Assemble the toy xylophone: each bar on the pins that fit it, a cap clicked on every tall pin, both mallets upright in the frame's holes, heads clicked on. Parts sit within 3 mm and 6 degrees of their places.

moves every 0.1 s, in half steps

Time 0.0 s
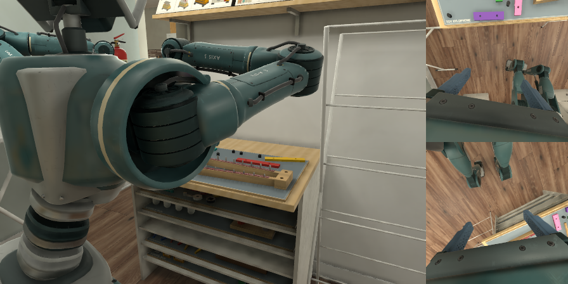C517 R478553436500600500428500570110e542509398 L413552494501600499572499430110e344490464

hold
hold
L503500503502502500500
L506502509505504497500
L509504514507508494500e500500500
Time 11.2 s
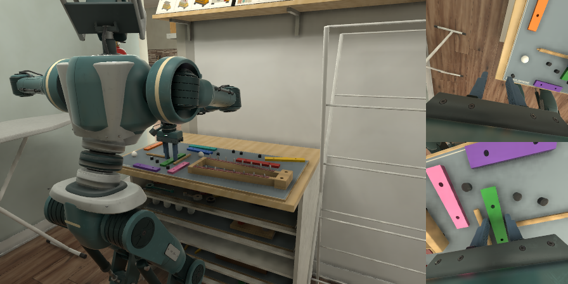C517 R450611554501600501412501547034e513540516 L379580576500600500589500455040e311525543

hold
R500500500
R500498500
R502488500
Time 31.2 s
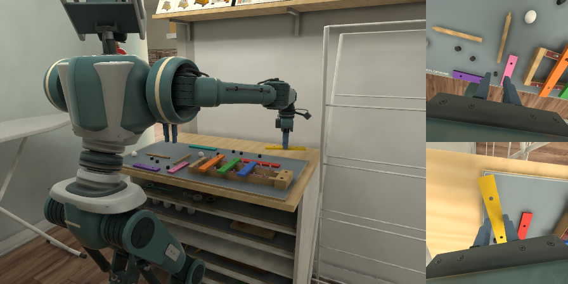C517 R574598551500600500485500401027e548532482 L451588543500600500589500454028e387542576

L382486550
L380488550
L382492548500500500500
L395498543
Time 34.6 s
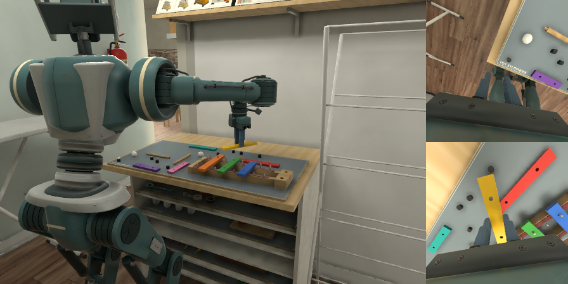C517 R523595551500600501549501413027e538529477 L381587555500600499595500470028e305536552

R425492388498440500500
R430496395498442500500
R439502405499448502500
R451506423499458502500
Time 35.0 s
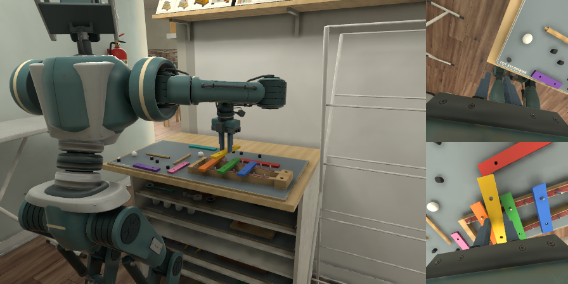C517 R509594528500600501581500441027e541528460 L381587555500600499595500470028e305536552

R466510450498472500500
R482512474498486500500
R491508488
hold
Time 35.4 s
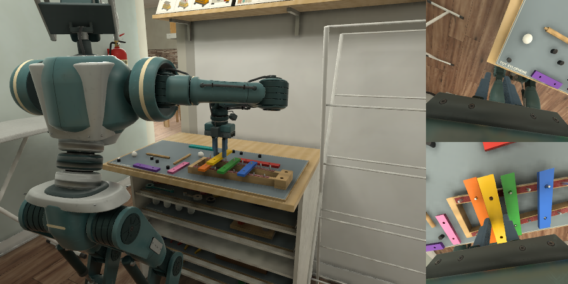C517 R504596520500600500588500453027e541528456 L381587555500600499595500470028e305536552

hold
hold
R500500500500498500500
hold
hold
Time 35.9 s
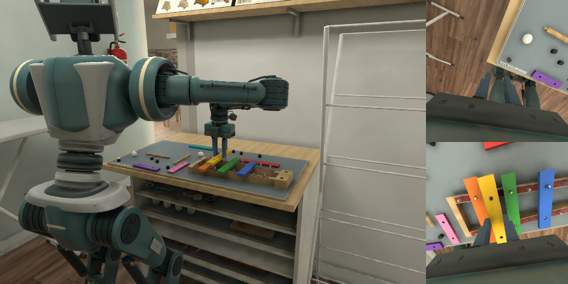C517 R504596520500600500589500454027e541528456 L381587555500600499595500470028e305536552

R502502500
R502506500
R504510499
R504510499
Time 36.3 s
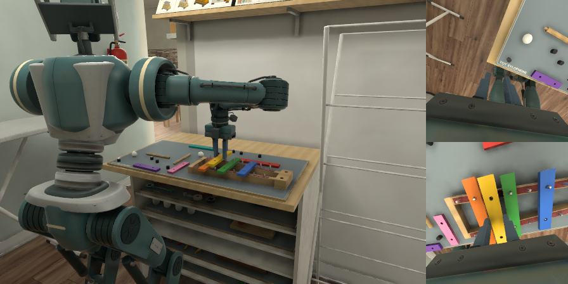C517 R504597520500600500589500454027e541528456 L381587555500600499595500470028e305536552

R504510499
R502510501
R500510500
R500512500
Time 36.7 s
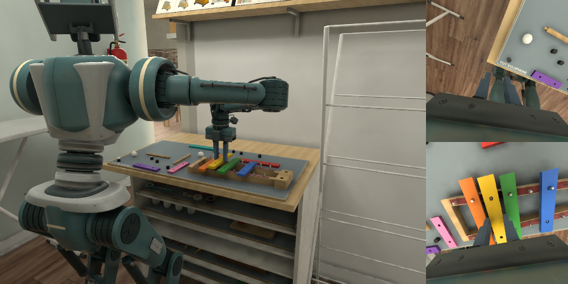C517 R505600520500600500589500454027e541529456 L381587555500600499595500470028e305536552

R500512500
R500510500
R500510500
R500508500
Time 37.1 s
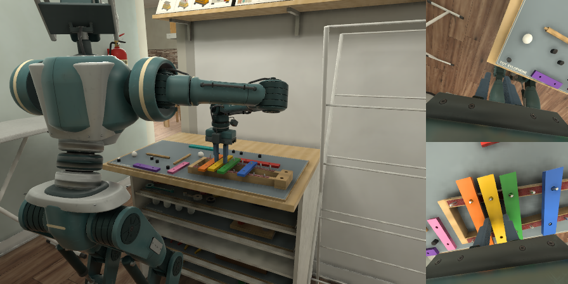C517 R505602520499600500589500454027e540530456 L381587555500600499595500470028e305536552

hold
R500500500501498498500
hold
R500500500500500500500
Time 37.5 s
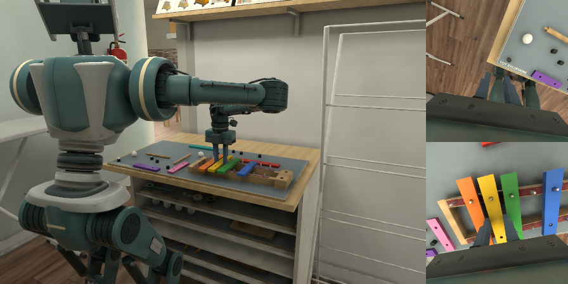C517 R505602520500600501589500454027e540530456 L381587555500600499595500470028e305536552

hold
R500500500500500500510
R500500500500500500508
hold
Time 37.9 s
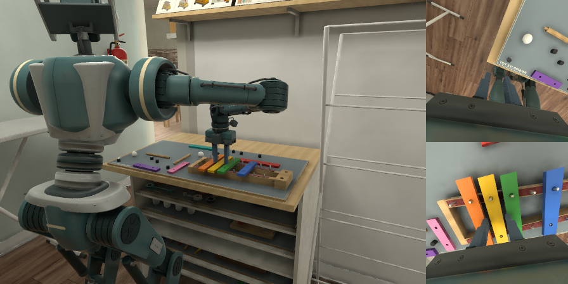C517 R505602520500600500589500454035e540530456 L381587555500600499595500470028e305536552

hold
hold
R500490500
R502480500500498500505
R514472507500484500500
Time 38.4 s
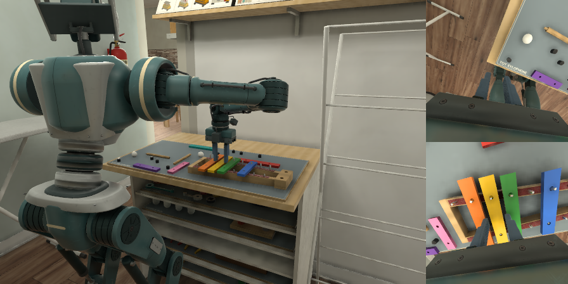C517 R505600520500600500589500455036e540529456 L381587555500600499595500470028e305536552

R529470518500466500500e502486500
R545478526500448500500e501484506
R559486533500434500500e500494508
R563494535500428500500e501498512
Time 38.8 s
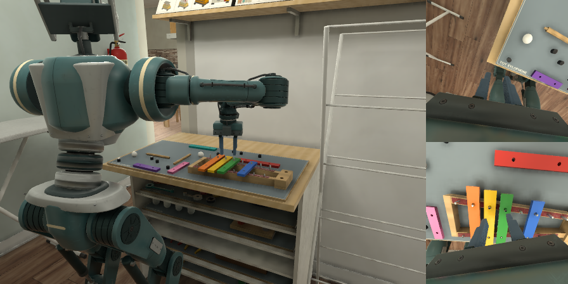C517 R514595526500600500599500489040e541527456 L381587555500600499595500470028e305536552

R566500536500424500500
R566504538500424500500
R563508535500426498500
R566512536501424498500
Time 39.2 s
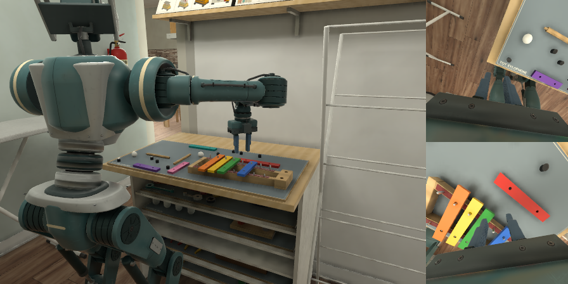C517 R528596534500600499589501545040e541527461 L381587555500600499595500470028e305536552

R564514536502426500500
R559518533500430500500
R551520527500440498500
R535520519500458498500
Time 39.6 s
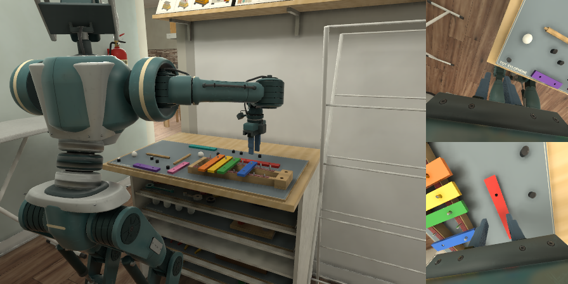C517 R541600541500600499555501583040e540529468 L381587555500600499595500470028e305536552

R519518510500476500500
R509512504502490500500
hold
hold
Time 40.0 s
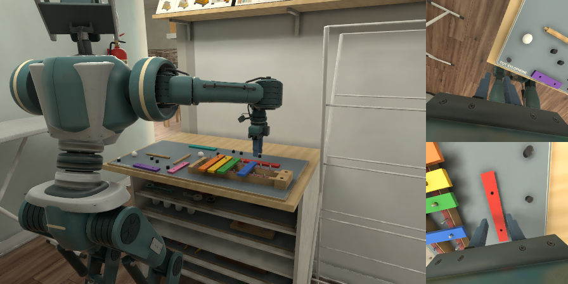C517 R544602542500600500546500589040e540530469 L381587555500600499595500470028e305536552

hold
hold
R500508500
R500518500
R500530502
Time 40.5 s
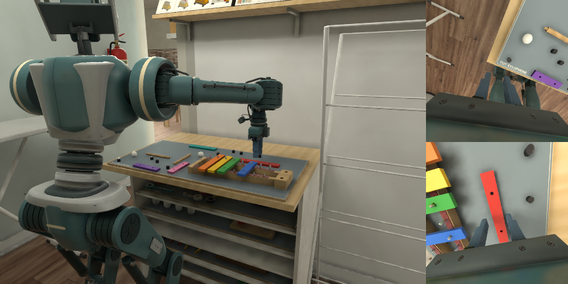C517 R544604542500600500546500589040e540531470 L381587555500600499595500470028e305536552

R500536500
R500530500
R500522500500500498478
hold
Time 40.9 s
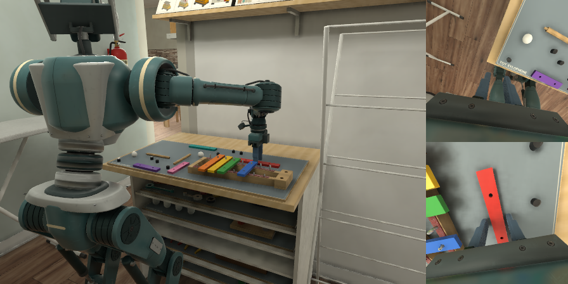C517 R544611543501600500546500589038e539533471 L381587555500600499595500470028e305536552

R500502500
hold
R500498500
R500488500
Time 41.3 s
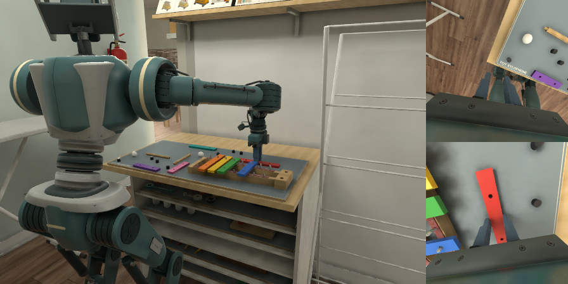C517 R544611543501600500546500589027e539533471 L381587555500600499595500470028e305536552

R498472500500504500500
R483452498500514502500
R463438492500528502500
R437440484500550500500e505476476
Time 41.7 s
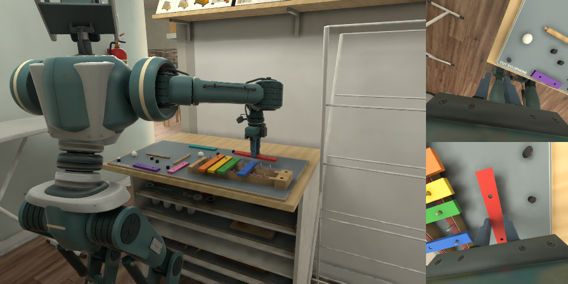C517 R540601542500600500556500583027e540530468 L381587555500600499595500470028e305536552

R415450481500566500500
R405464479499574502500
R402476478499578502500
R404486477498578500500
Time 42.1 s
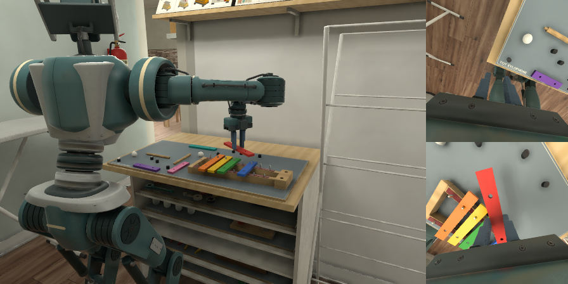C517 R520593537500600500591500542027e540527465 L381587555500600499595500470028e305536552

R400492478500580500500
R400498478500580502500
R403504480500578502500e497500530
R415510481498570500500
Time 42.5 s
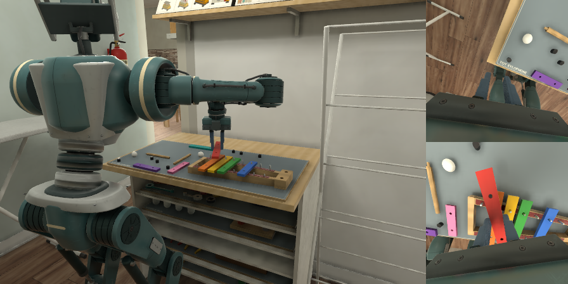C517 R499592532500600500599500484027e540528469 L381587555500600499595500470028e305536552

R433514485498556500500
R455516490500538502500
R474516494500522502500
R489510496500510500500
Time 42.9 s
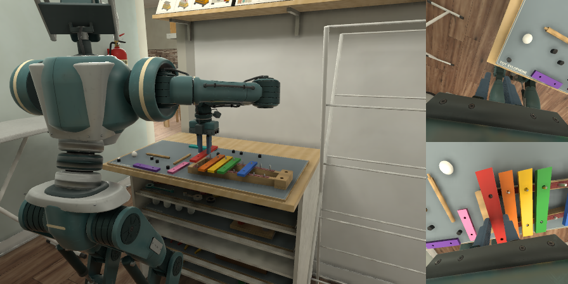C517 R488595529500600500589500455027e539530475 L381587555500600499595500470028e305536552

hold
hold
hold
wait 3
R500504502
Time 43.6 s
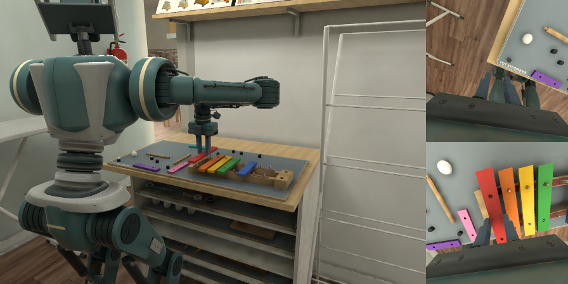C517 R488596529500600500589500454027e539530475 L381587555500600499595500470028e305536552

R500508502
R500512500498498500500
R500512500
R500510500
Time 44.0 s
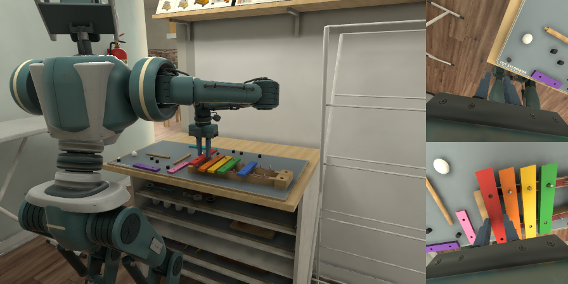C517 R488599529500600499589500454027e539531475 L381587555500600499595500470028e305536552

R500510500
R500512500
R500512500
R500510500
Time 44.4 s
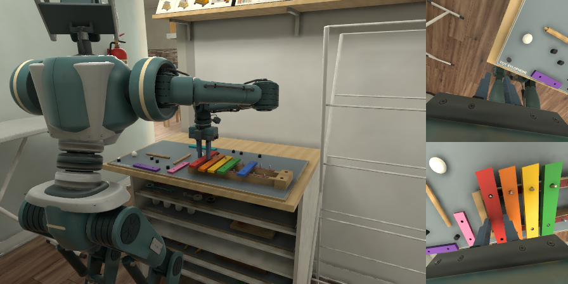C517 R488601529500600499589500454027e538532476 L381587555500600499595500470028e305536552

R500508500
R500506500
hold
hold
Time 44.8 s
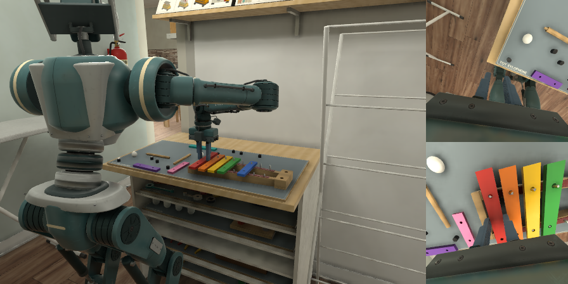C517 R488602529500600499589500454027e538532476 L381587555500600499595500470028e305536552

R500498500500500500510
R500498500500500500508
hold
R500494502
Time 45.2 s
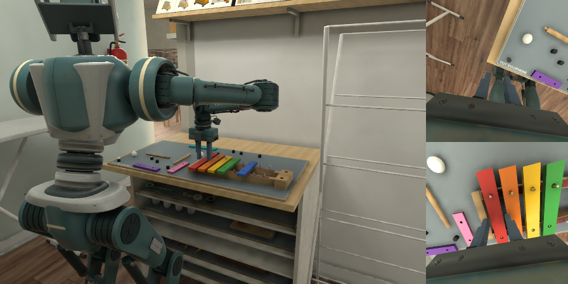C517 R488602529500600499589500454035e538532476 L381587555500600499595500470028e305536552

R501482504500500500505
R498472519500488500500
R497472542500472500500
R496478573500454500500
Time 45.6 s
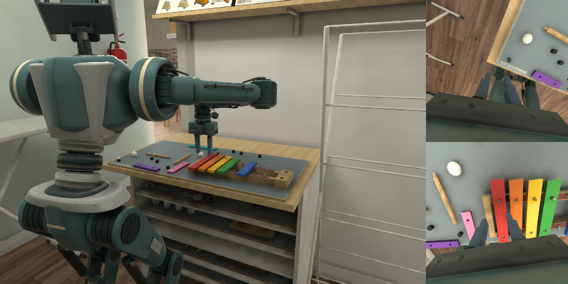C517 R487596536500600499595500468040e538531479 L381587555500600500595500470028e305536552

R496486595500438500500
R493492612500428500500e465494588
R493498621502424500500e456492592
R493504621502422500500
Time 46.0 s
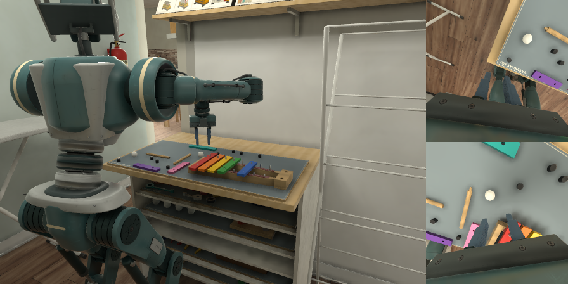C517 R486595561500600499598500522040e530530498 L381587555500600499595500470028e305536552

R493508621502420501500
R494512623502420501500
R493516621502422500500
R494518606501432498500
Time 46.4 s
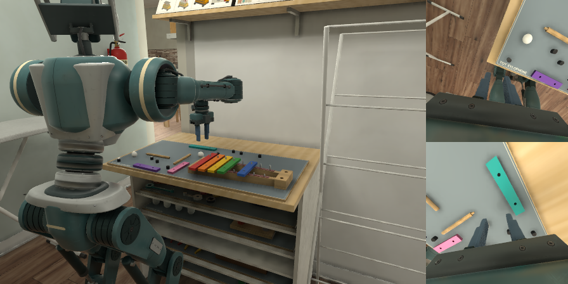C517 R484598587500600499569501572040e514532516 L381587555500600500595500470028e305536552

R496520589502442500500
R498522564502458500500
R500522537502476500500
R502516518502490500500
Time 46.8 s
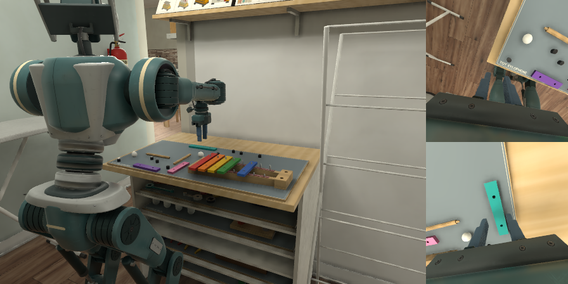C517 R483602598499600499547501588040e500535526 L381587555500600500595500470028e305536552

hold
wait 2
R500500500
hold
hold
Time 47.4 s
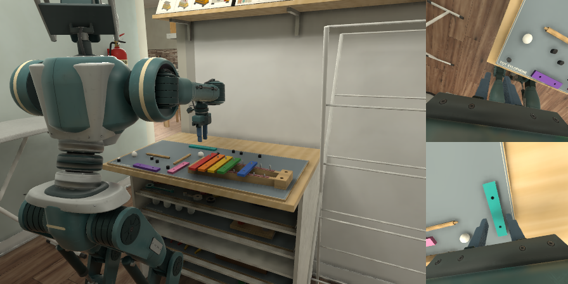C517 R483602599500600499547501588040e499535527 L381587555500600499595500470028e305536552

R500508500500498500500
R500518500501498498500
R500530500
R500536500
